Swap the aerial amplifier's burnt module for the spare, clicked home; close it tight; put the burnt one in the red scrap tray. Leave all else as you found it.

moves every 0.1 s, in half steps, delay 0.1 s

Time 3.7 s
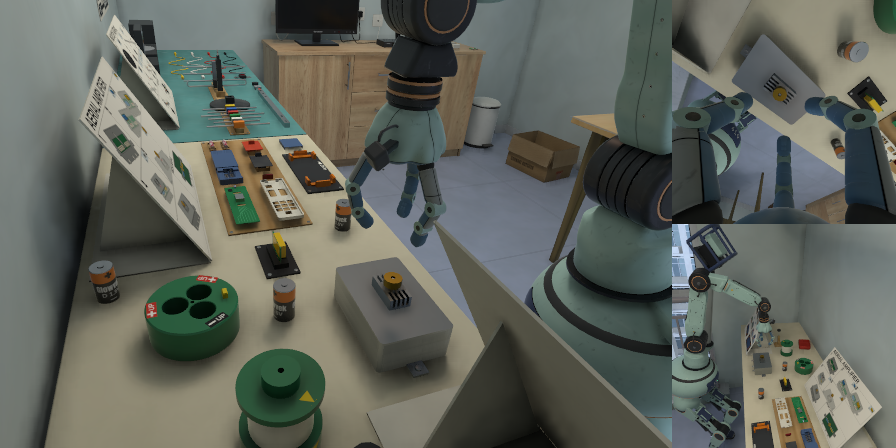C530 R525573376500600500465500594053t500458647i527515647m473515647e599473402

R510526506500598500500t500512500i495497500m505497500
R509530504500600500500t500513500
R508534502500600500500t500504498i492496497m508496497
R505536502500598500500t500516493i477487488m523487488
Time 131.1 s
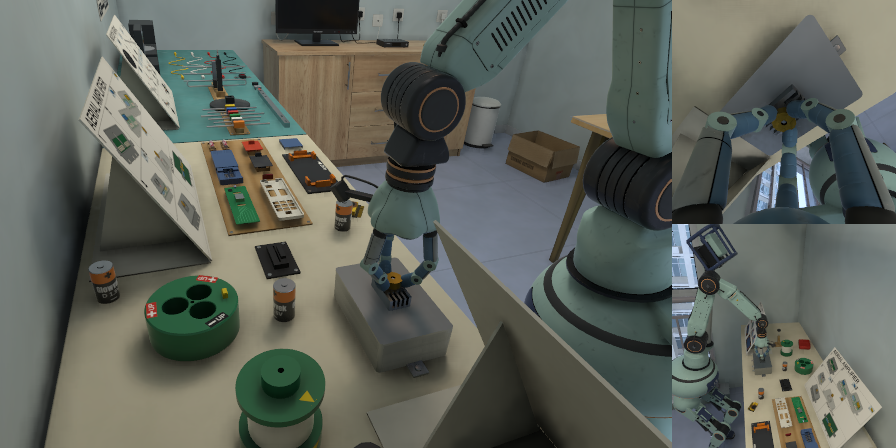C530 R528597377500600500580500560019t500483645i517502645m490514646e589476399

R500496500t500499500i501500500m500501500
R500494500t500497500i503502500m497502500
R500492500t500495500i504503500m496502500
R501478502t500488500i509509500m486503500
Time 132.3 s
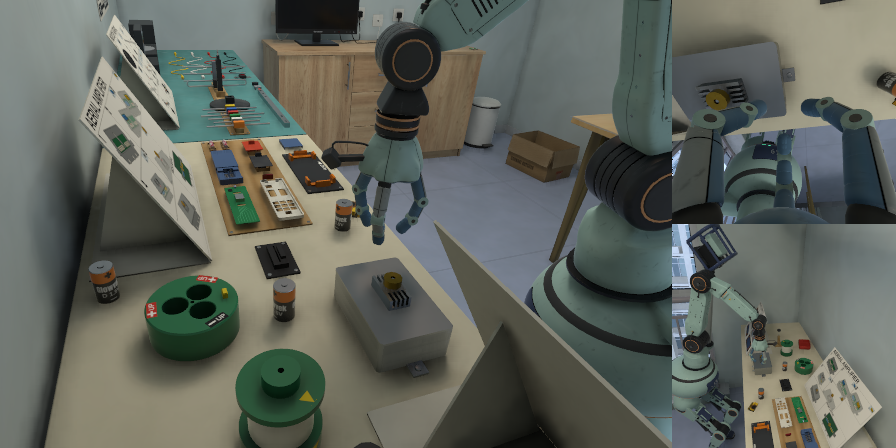C530 R525589403500600499512500599044t500470647i526515646m474515646e595475404

R493500572503404501500
R494500569503404501500
R493500567503402501500
R492500566502404499500
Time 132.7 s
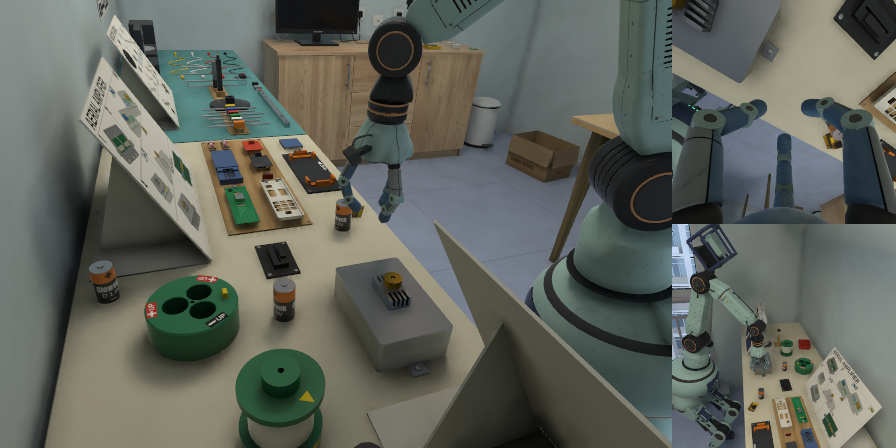C530 R523589419500600500442500581044t500470647i526515646m474515646e593475405

R491500564502404499500
R493500563503404501500
R494500565503404501500
R493502567503404501500
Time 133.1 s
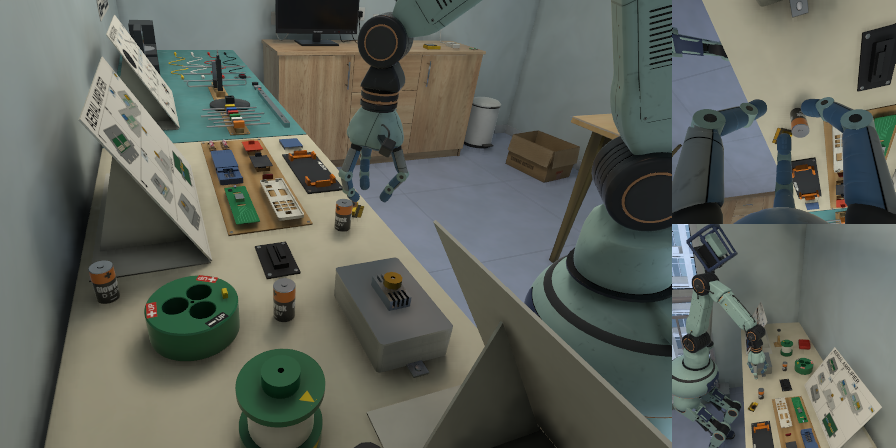C530 R522589433500600500402500522044t500470647i526515646m474515646e589477408

R493500567503404501500
R494500569502404499500
R491500573502402499500
R489502578503402501500
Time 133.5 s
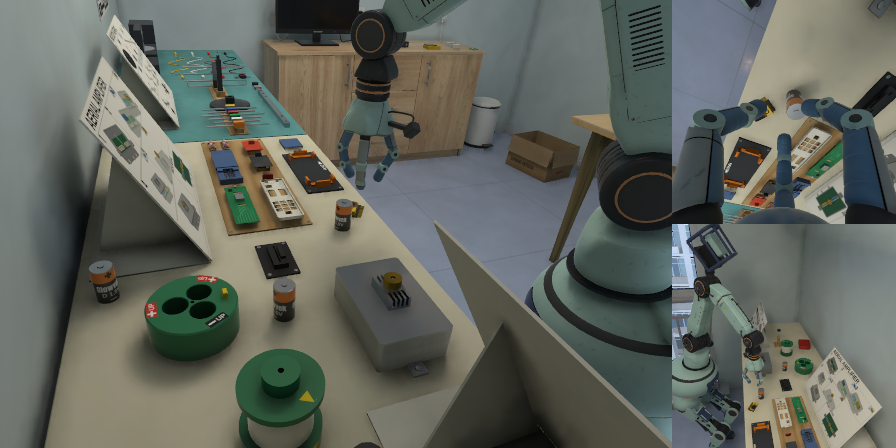C530 R520589446500600499408500460044t500470647i526515646m474515646e586478412

R489504578503406501500
R493524567503416501500
R496544552503426501500
R497548529502444499500
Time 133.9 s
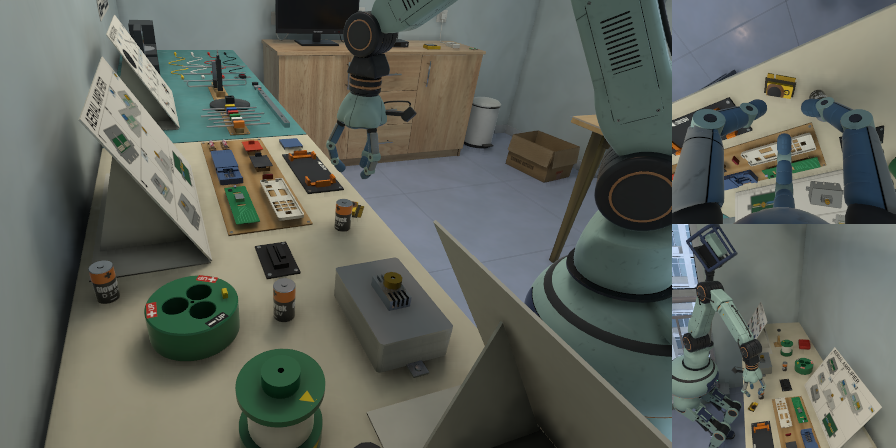C530 R518594463500600499460499408044t500470647i526515646m474515646e578483421

R498540510502466499500
R500524500503484501500
R499508498
hold
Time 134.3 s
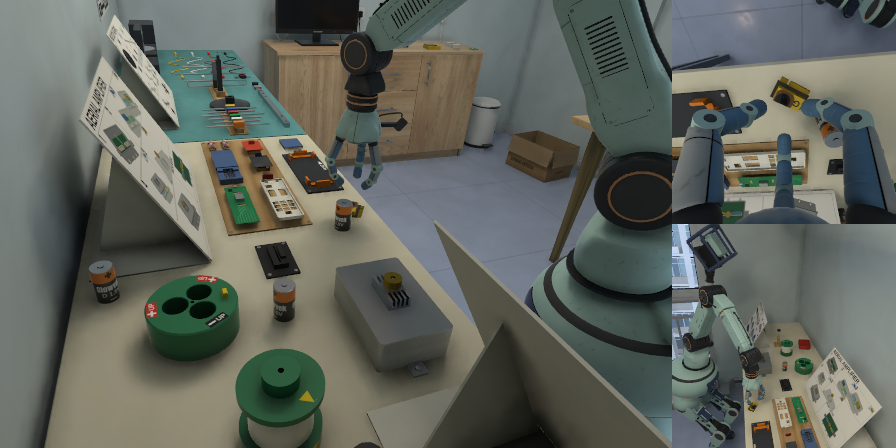C530 R518600464500600500475500403044t500470647i526515646m474515646e575485423

R500500500500500500500
hold
R500504500
R500522500500498500500
R500540500500496500500
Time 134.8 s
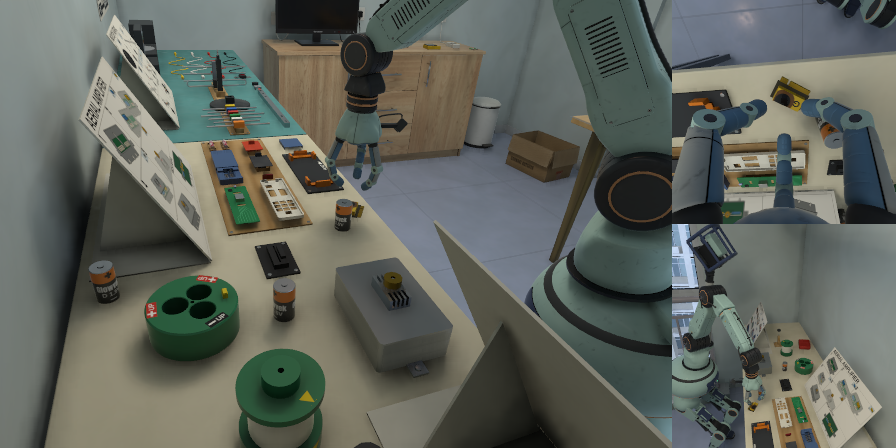C530 R518602464500600500476500403044t500470647i526515646m474515646e574486423

R500552500500496500500
R500554500500496500500
R500544500
R500530500
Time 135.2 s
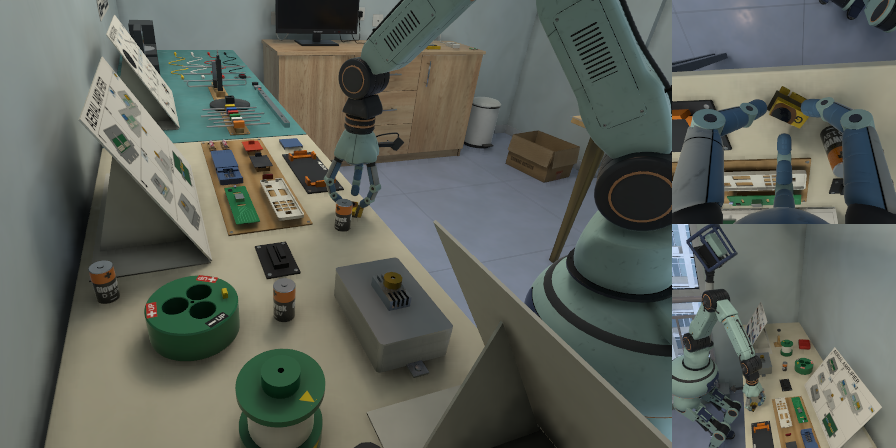C530 R518612464500600500478500402044t500470647i526515646m474515646e569490427

R502514499
hold
R500502500
Ri501501501
Rt500505500i497499501m504497500
hold
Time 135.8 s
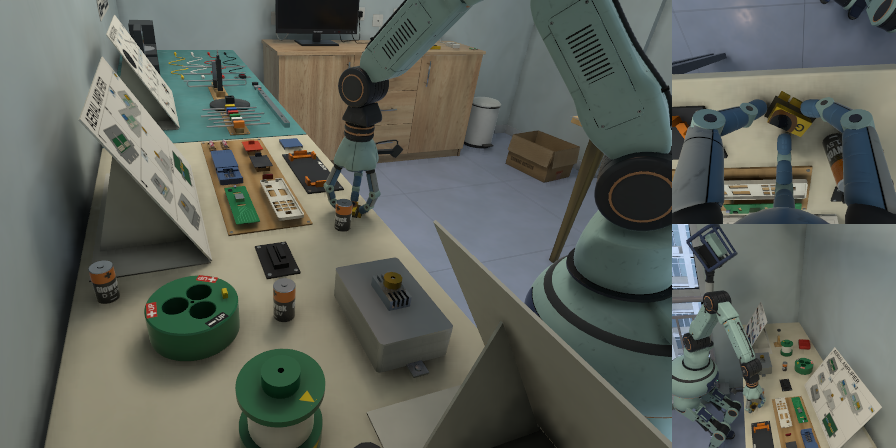C530 R518614464500600500478500402044t500470647i526515646m474515646e568491427

Rt500505500i496498501
Rt500505500i496498500m504498500
Rt500505500i495497500m504498500
Rt500505500i495497500m504498500
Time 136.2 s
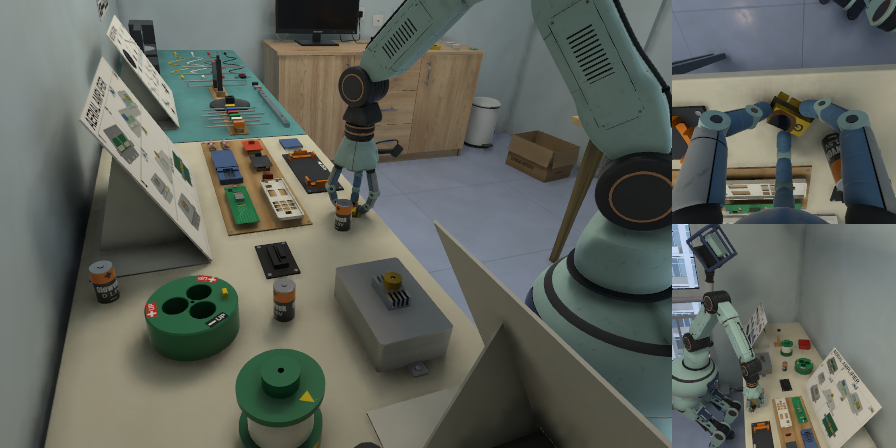C530 R518614464500600500479500402034t500477647i523513647m479512647e568491427

Rt500500499m500500499
Ri495497499m500500499
Ri494497499
hold
Ri496497500m499500500
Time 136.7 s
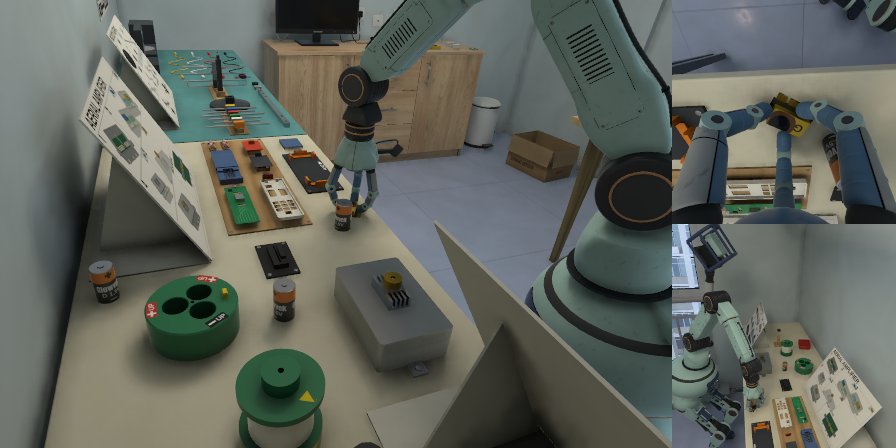C530 R518614464500600500479500402031t500476646i519511647m479512646e568491427

Ri499499500m501500500
Rt500505498i493496497m507496497
Rt500511496i487493493m514493494
R498500501t500513494i484491491m516491492
R500484500t500509497i489494495m512493495
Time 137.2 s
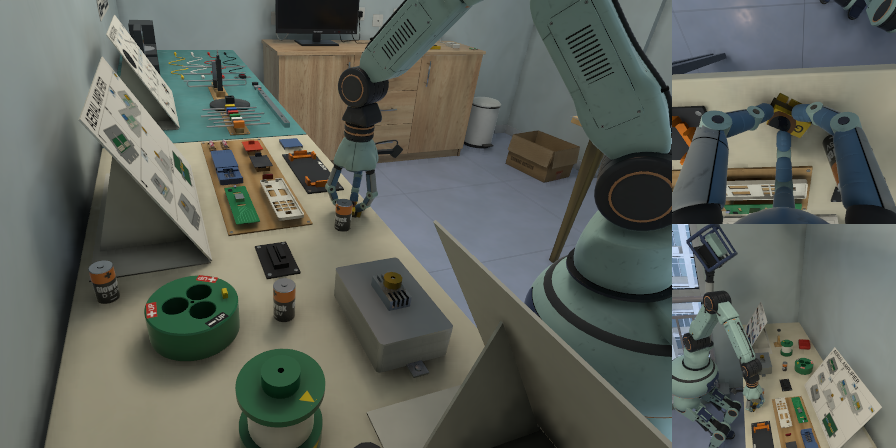C530 R518614464500600500478500402025t500479645i516509645m481511645e568491427

R500462500t500508497
R500432500t500508497i489494495
R500408496t500509496m512492494
R496404480t500510496i488493494m513492494
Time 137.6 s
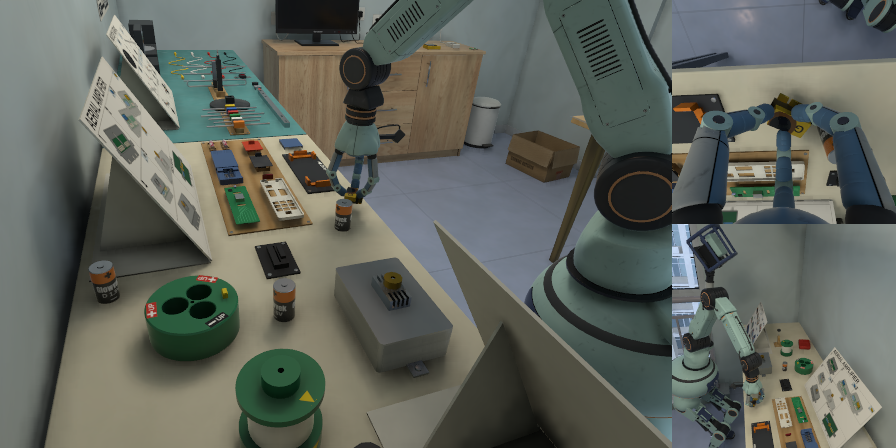C530 R518600464499600500479500402025t500479645i516509645m481511646e575485423

R490418460m514492493
R483446434
R477474415
R480490424
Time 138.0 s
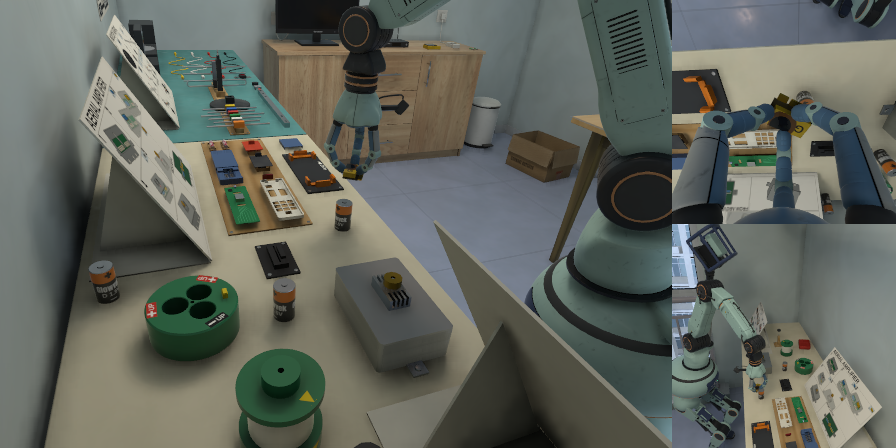C530 R514588450500600500478500402025t500479645i516509645m481511645e581481415

R487496450
R494500476
R498500492
hold
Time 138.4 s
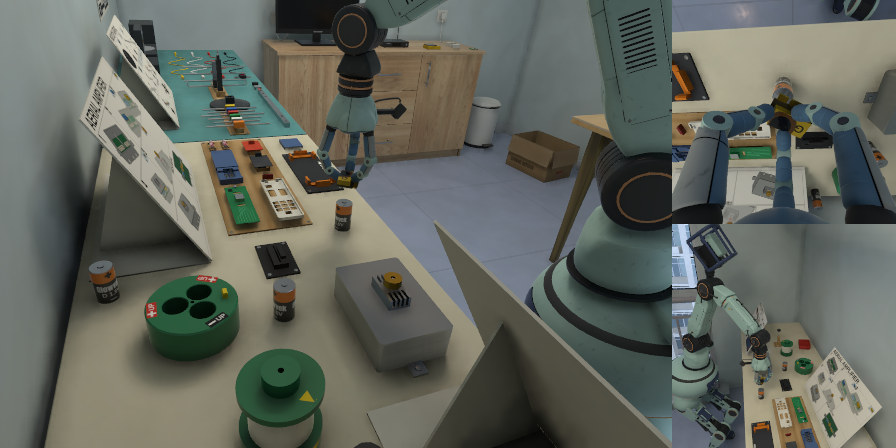C530 R513587443500600500478500402025t500479645i516509645m481511645e581480413

hold
hold
R500492500e500494500
R500480500m513491493e500480500
R500466500e498466501
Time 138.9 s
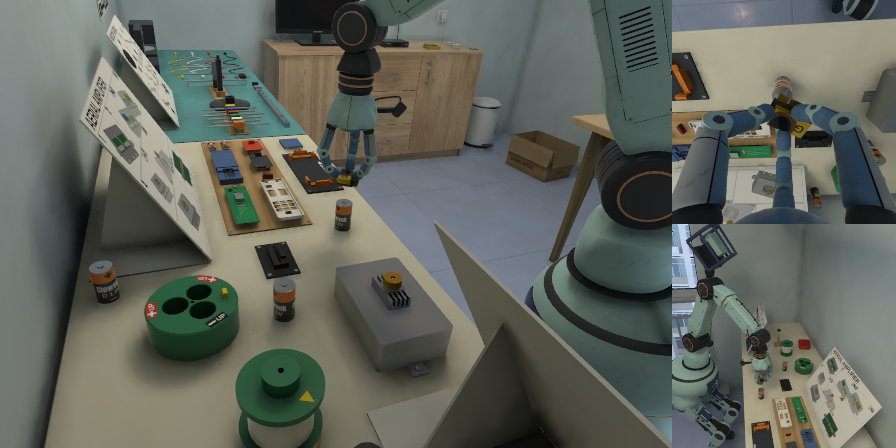C530 R513585443500600500478500402025t500479645i516509645m481511645e582478413

R498456501e500458500
R498446501e504456500
R500450500e504458498
R500456500e500458500
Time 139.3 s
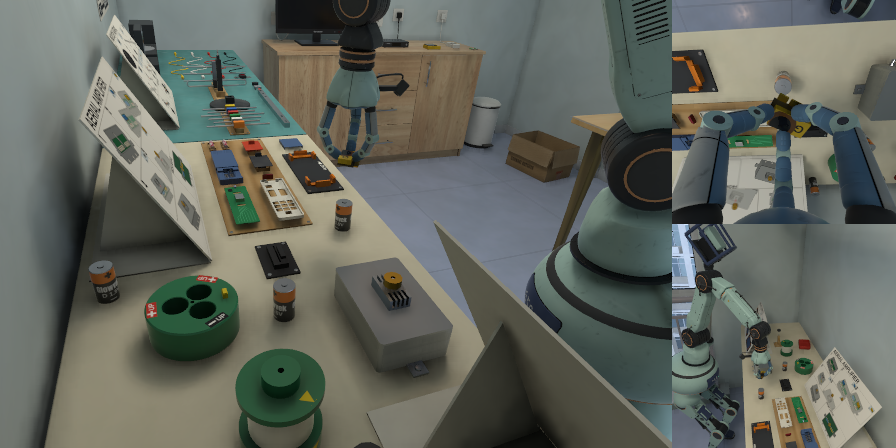C530 R512574444500600500478500402025t500479646i516509645m481510645e582469413

R497460499e498458501
R497460499e498456501
R498460501e496454502
R498458501e496452502
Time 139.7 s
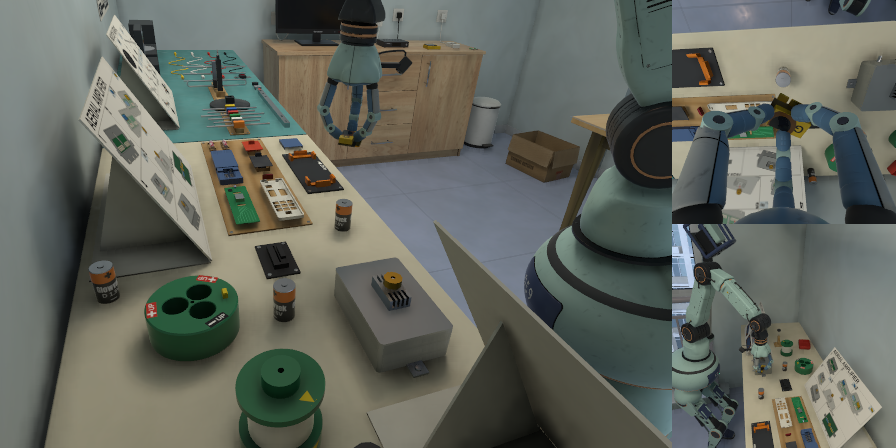C530 R512565444500600500478500402025t500479646i516509645m481510645e582459413

R498460501e496452502
R500462500e496452502
R500464500500500500500e496452502
R502470499e493452504
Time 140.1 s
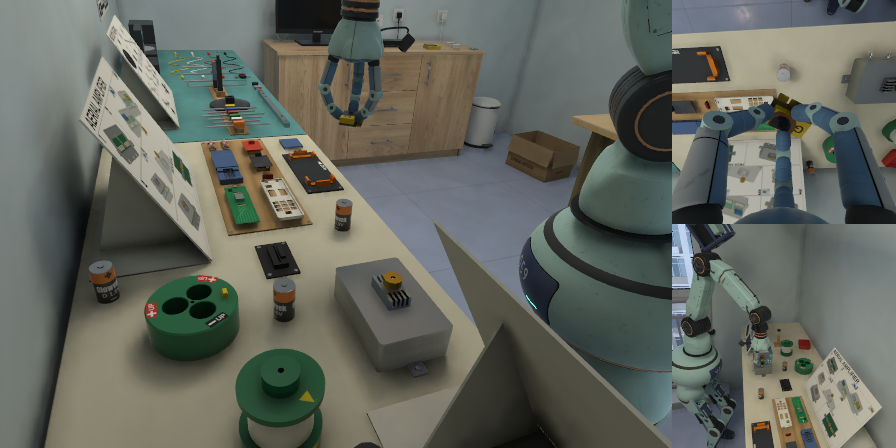C530 R512556444499600500478500402025t500479646i516509645m481510645e581449414

R504486500e489464506
R504500500
R504506500499500498500t500511495m513491493
hold
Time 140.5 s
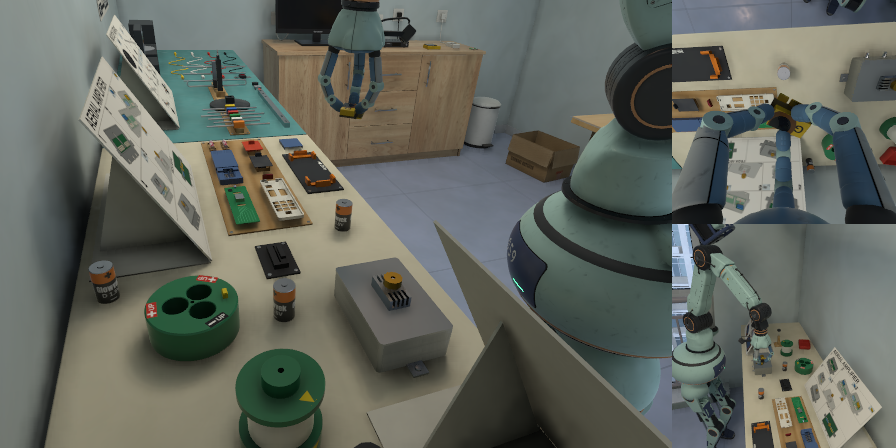C530 R512555443500600500479500402025t500479646i516509645m481510645e579444415

hold
hold
R485506481
R479514457
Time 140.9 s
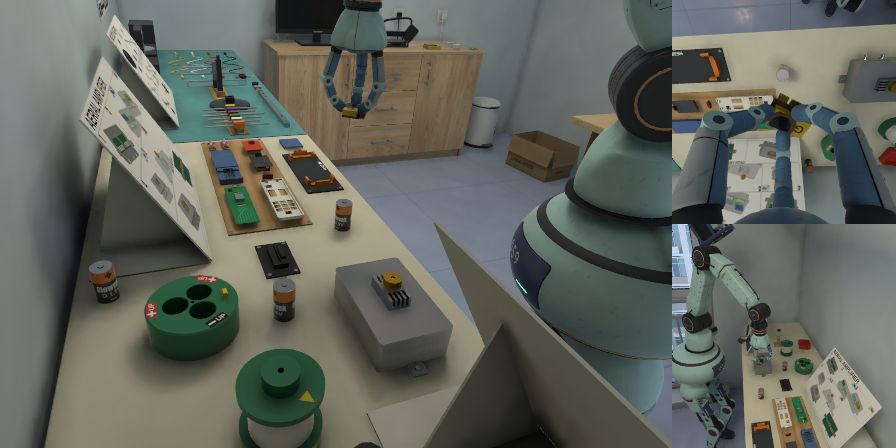C530 R512555442500600500478500402024t500479645i516509645m480510645e579444414

R469522428499502503500
R458528409497504504500
R452534396497504504500
R450534393496504505500
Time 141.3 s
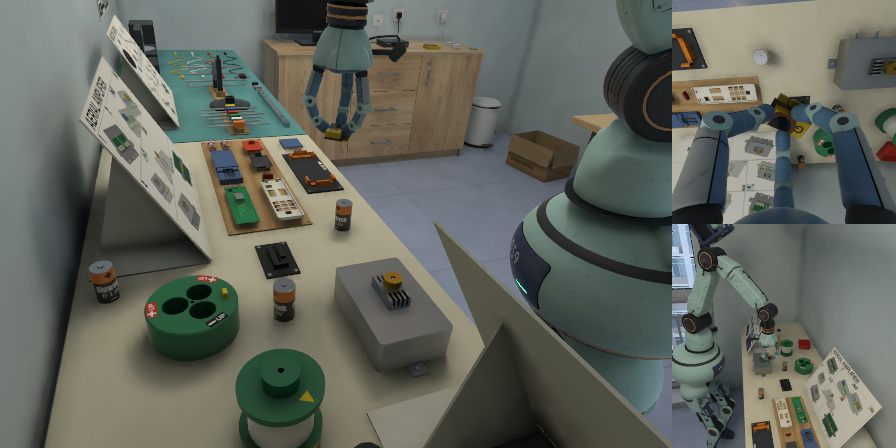C530 R504561423499600499476499403024t500479645i516509645m480510645e573447410

R451536390494504506500
R454534391495504507500
R454532391495504507500
R454528388494506506500
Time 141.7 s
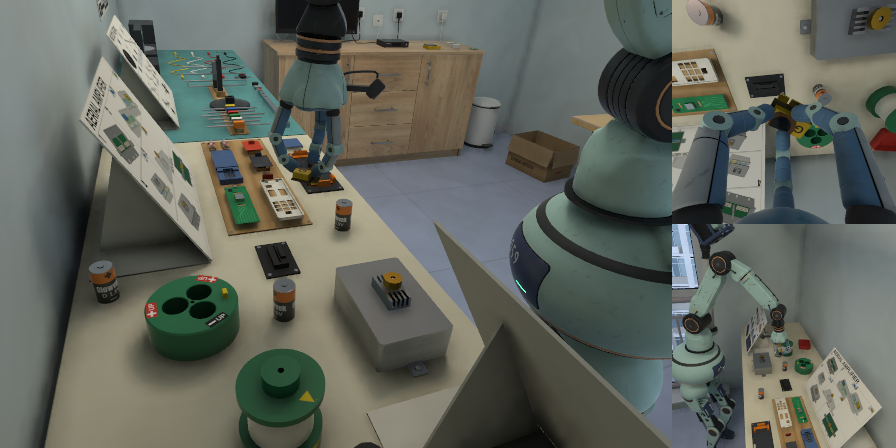C530 R493569399495600497473495404024t500479645i515509645m480510645e564451403

R457526385494506506500
R460522383495504507500
R462516382493506508500
R465512378492506506500
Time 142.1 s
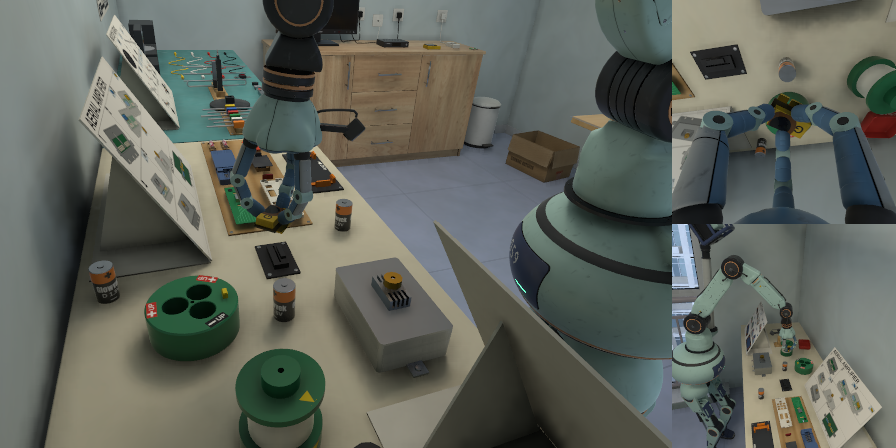C530 R484574374490599494469491405024t500479645i515509645m480510645e556457393

R468508379494506506500
R469504378494506506500
R471500377494504506500i489492494m514493493
R473500376495504507500
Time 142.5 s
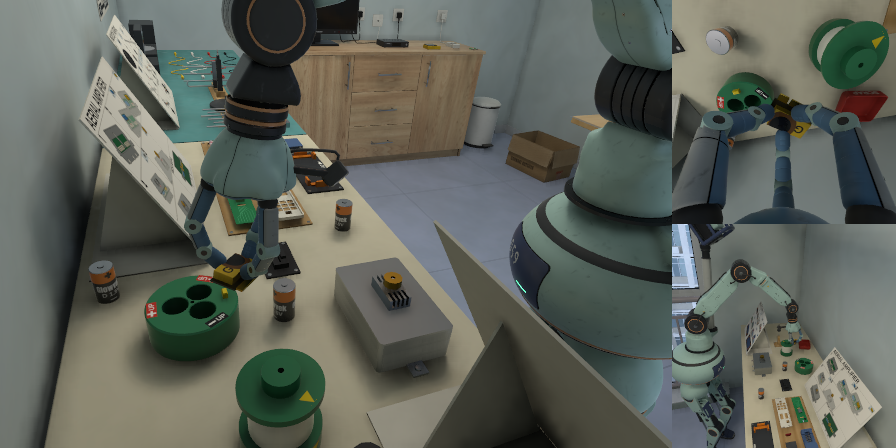C530 R477575347487599491466487407024t500479645i516509645m481510645e552464381

R474500378495504507500
R475498380494504506500
R474498378493504504500
R472504379494504506500
